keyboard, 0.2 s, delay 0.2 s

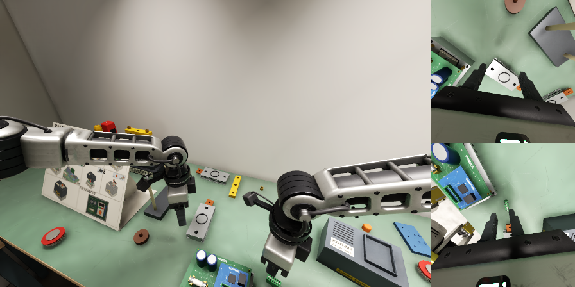R 130 413 190, -1 100 0, 55 1 83, 26. L -100 423 337, 1 100 0, -17 0 99, 71. Base. Camera 524, 0 50 87, 100 0 0

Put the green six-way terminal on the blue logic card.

R> d1 f17 w1
